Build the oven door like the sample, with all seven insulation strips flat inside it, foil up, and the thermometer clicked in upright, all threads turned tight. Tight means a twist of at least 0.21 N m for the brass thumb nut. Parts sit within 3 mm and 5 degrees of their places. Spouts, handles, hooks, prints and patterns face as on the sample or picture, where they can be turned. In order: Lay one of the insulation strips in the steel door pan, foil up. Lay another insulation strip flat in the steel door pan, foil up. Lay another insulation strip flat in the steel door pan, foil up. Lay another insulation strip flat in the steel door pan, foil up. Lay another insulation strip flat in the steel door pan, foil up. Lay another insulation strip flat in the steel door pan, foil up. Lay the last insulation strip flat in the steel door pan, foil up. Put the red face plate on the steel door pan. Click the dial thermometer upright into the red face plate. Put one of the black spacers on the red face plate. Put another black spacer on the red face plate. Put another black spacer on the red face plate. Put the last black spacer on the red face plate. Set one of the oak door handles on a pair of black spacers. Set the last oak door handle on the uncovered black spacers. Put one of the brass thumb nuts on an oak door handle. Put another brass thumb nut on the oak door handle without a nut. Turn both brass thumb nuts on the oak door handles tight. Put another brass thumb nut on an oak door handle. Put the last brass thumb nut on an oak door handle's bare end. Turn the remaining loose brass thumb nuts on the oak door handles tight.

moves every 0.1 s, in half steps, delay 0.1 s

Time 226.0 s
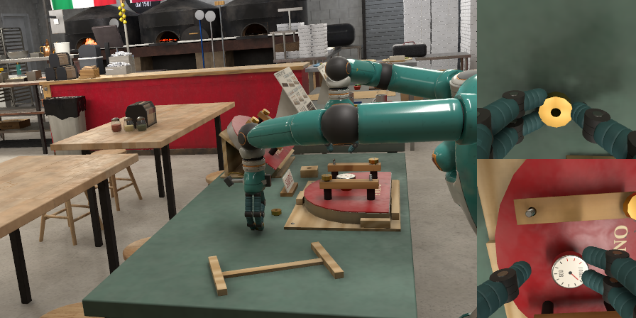C513 R566592666500600500596500471044t500469645i512531647m488530647e613547721 L501626609500600500527500596020t500520645i512484646m488482647e550554553

R454508477500460500500 L521436499m500515495
R450508474500444500500 L535432498t500482493i500513495m500516494
R443510471500432500500 L550436495t500480491i500515494m500517493
R436512467500424502500e453504452 L563442492
R428514463500416502500 L570450491
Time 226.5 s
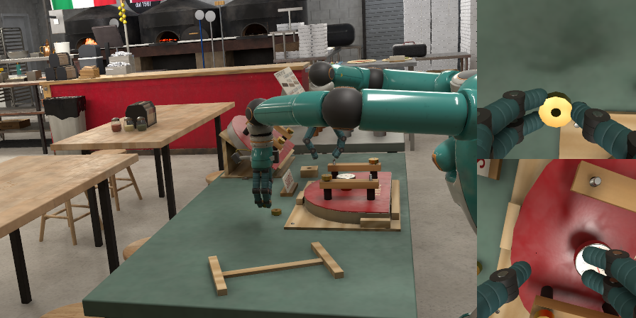C513 R552594659501600499599499513044t500469645i512531647m488530647e602550712 L509610609500600500527500596019t500520645i512484646m488483647e550544546

R424514462502410502500 L576458493m500518493
R424514462502408502500 L577462493
R426512463500410502500 L580468492e511464468
R432512466500418500500 L582472492
R439510470500428502500 L582476492
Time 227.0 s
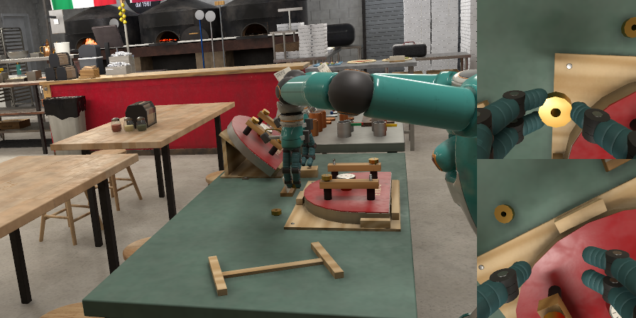C513 R533598649501600499558500582044t500469645i512531647m488530647e589552695 L529598606500600500527500596019t500520645i512484646m488483646e552534535

R448510474500438502500 L578480491
R454508477500450502500 L567482493
R456506478500464502500 L555484494
R461506481500478502500 L542490497
R473504486 L525494498
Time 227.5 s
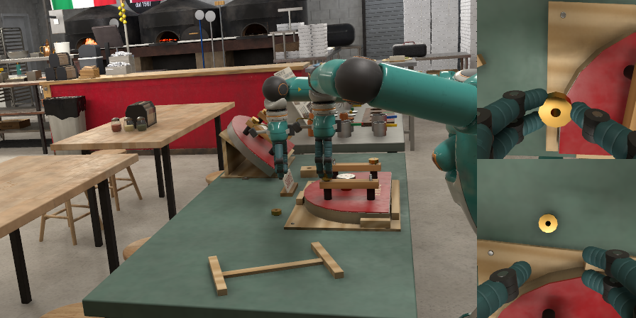C513 R519601642502600499509501600044t500469645i512531647m488530647e583551678 L549593604500600500527500596019t500520645i512484646m488483646e555529529

R485504493 L513496499
R494502499502500500500
L502500500
hold
hold
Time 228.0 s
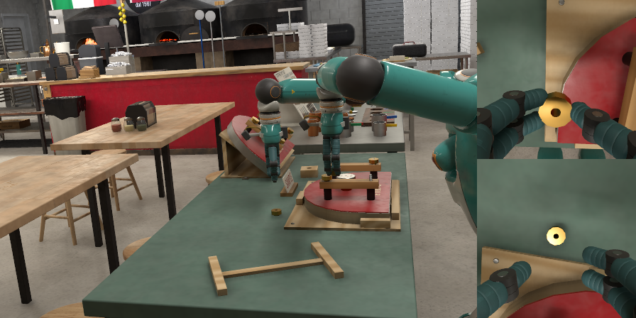C513 R515602640501600500505500600044t500469645i512531647m488530647e581551672 L552592604500600500527500596019t500520645i512484646m488483646e555528529

R500508500
R498520500
R498540500
R500556500
R502572500498500500500
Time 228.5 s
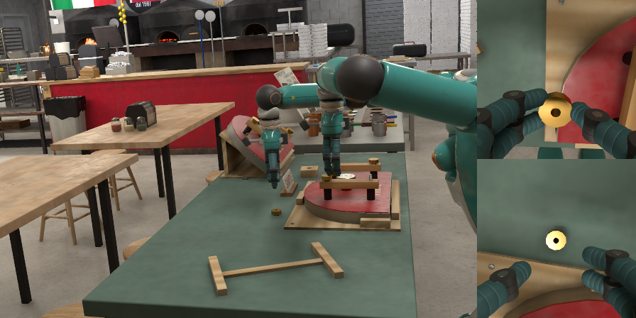C513 R515608640501600500505500600044t500469645i512531647m488530647e581553672 L552592604500600500527500596019t500520645i512484646m488483646e555528529

R500578500
R500572500
R498556500
R500540500
R500524500
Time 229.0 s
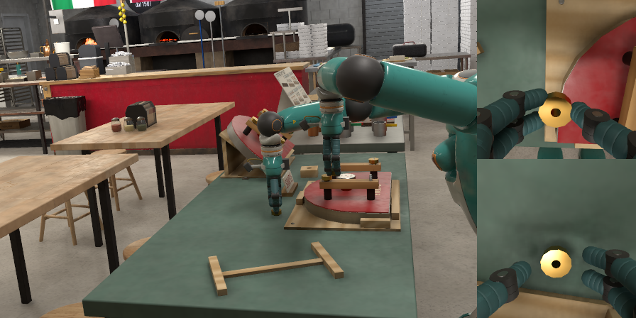C513 R515626640501600499505501600044t500469645i512531647m488530647e581564672 L552592604500600500527500596019t500520645i512484646m488483646e555528529

R500512500
hold
R500500500
hold
Rt500504500i500496500m500495500
Rt500505500i500495500m500494500
Rt500505500i500495500
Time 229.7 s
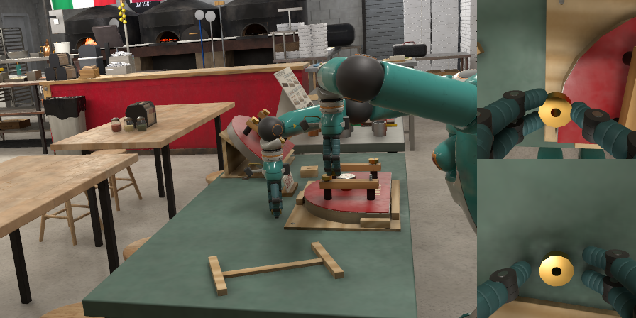C513 R515628640501600499505501600041t500471645i512529647m488528647e581565672 L552592604500600500527500596019t500520645i512484646m488483646e555528529

Rt500505500i500495500m500494500
Rt500505500i500495500m500494500
Rt500505500i500495500m500494500
Rt500505500i500495500m500494500
Rt500505500i500495500m500494500
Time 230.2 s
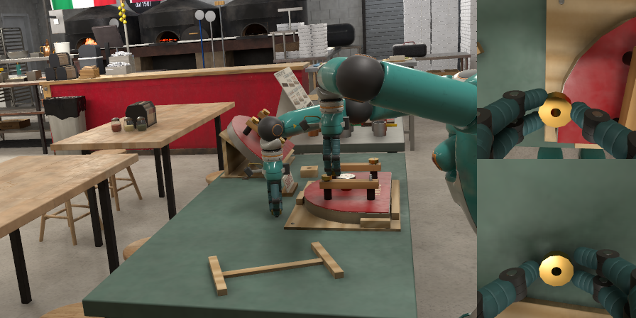C513 R515628640501600499505501600025t500478645i512522646m488519647e581565672 L552592604500600500527500596019t500520645i512484646m488483646e555528529

Rt500499500i500495500m500499499
Rt500501500i500499500m500498499
Rt500509497i500495498m500492497
Rt500518493i500490496m500487496
R500498500
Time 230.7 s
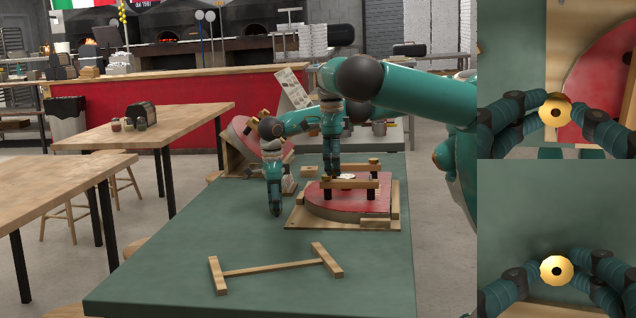C513 R515628640501600499505501600021t500480646i512518646m488517647e581565672 L552592604500600500527500596019t500520645i512484646m488483646e555528529

R500492500i500490496 L507498506
R500480500i500489496m500487495 L514498511500496500500
R503462503500496502500t500514495 L519496515500482500500
R509448506500490500500 L521496515500468500500
R517442514500478500500t500516494i500488496m500486495 L521498517500454500500e504480519
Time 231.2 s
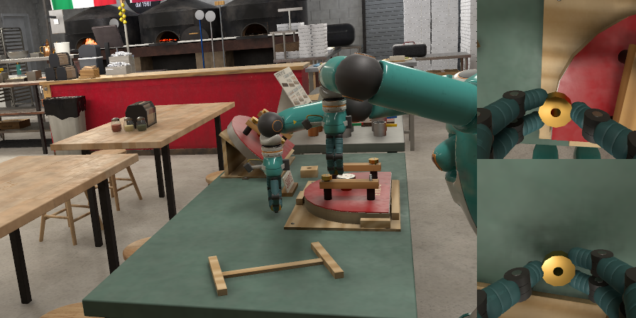C513 R515624640501600499504501600019t500481645i512518646m488517647e582563673 L555592606500600499522500598019t500520645i512484646m488483646e555527531

R525442518500462500500t500519492i500486495m500484494 L521498517500442500500
R533444528500446500500t500521491i500485494m500483493 L524496520500428500500
R543452534500436498500 L528500521500416500500
R554448543500426498500t500520491 L528494521500410500500
R563450549500418498500 L530494521500406500500e512470527
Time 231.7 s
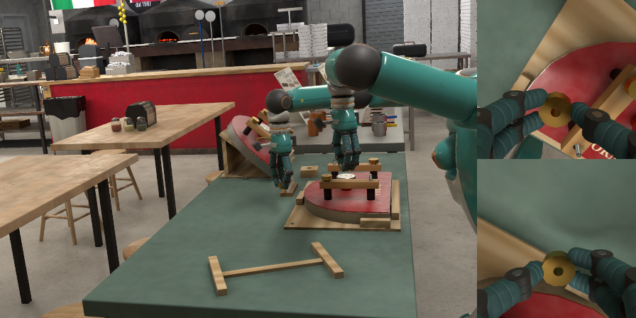C513 R524607647500600499458501591019t500482645i512518646m488517647e587553690 L562591611500600499455501590019t500520645i512484646m488483646e556521538

R570456555500412500500 L530496523502404500500e516466530
R571460557500412500500 L532496524500404500500
R571460557500412498500 L532494524500406500500
R572468555500414498500 L530496523500406498500
R566472552500420498500 L528496521500406498500
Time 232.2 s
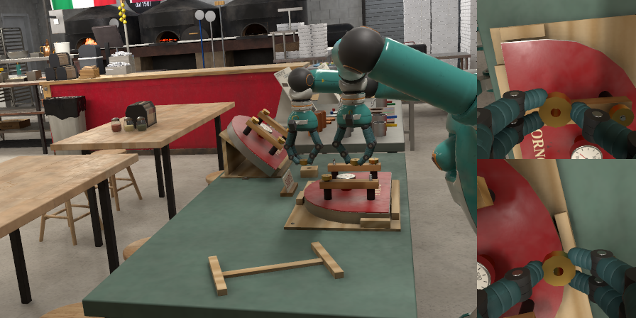C513 R540596661500600500408500539019t500482645i512518646m488517647e598550707 L569590617500600499405500531019t500520645i512484646m488483646e560515544

R561478549500428498500 L528496521500410500500e522466528
R552480543500438498500 L527496518500422500500e524466528
R547482537500450498500 L523496517500434500500
R541484534500464498500 L519496515500448500500
R538488531500478498500 L519498515500460500500
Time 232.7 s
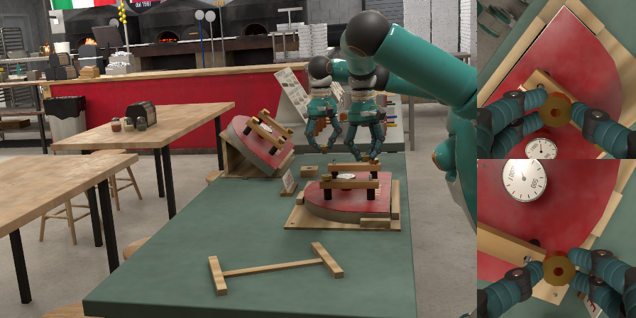C513 R556590673500600500403500477019t500482645i512518646m488517647e612547720 L576589623500600499410500456019t500520645i512484646m488483646e565507552

R530492523500490500500 L517498514500476500500
R519494515 L514498511500488500500
R509496506 L507498506
R502498502500500498500
hold
